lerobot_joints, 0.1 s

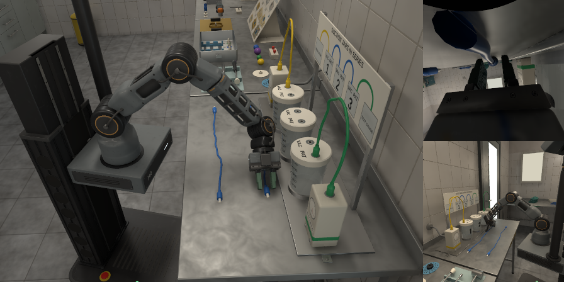R joints -9 47 93 -66 57 -50, 591 -60 22, 21 -74 -64, 96 27 1, 31. Torso joints 442. Base. Camera 641 -838 795, -22 76 -61, 97 24 -5
{"j1.pos": -9.1, "j2.pos": 46.6, "j3.pos": 92.9, "j4.pos": -65.5, "j5.pos": 56.9, "j6.pos": -49.8, "grip.pos": 33, "t1.pos": 442.5, "forward.pos": 0.0, "left.pos": 0.0, "turn_left.pos": 0.0}

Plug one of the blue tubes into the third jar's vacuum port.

{"j1.pos": -9.1, "j2.pos": 46.8, "j3.pos": 92.9, "j4.pos": -65.6, "j5.pos": 56.9, "j6.pos": -49.7, "grip.pos": 0, "t1.pos": 442.4, "forward.pos": 0.0, "left.pos": 0.0, "turn_left.pos": 0.0}
